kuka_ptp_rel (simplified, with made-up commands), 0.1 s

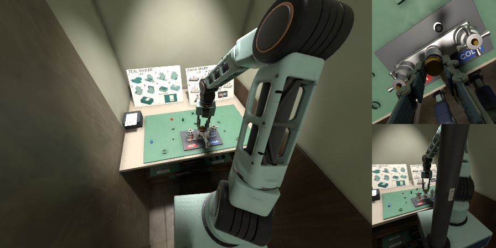R joints 22 28 26 114 -18 42 -155, 471 -7 137, 0 -1 -100, -18 -98 1, 30. Torso joints 399. Base. Camera -2 130 713, 66 -5 -75, -8 -100 0

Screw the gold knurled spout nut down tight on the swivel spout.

PTP_REL {A1 -1.11, A2 -0.22, A3 -1.44, A4 -0.03, A5 1.11, A6 -0.16, A7 5.18}
GRIP(20.1)
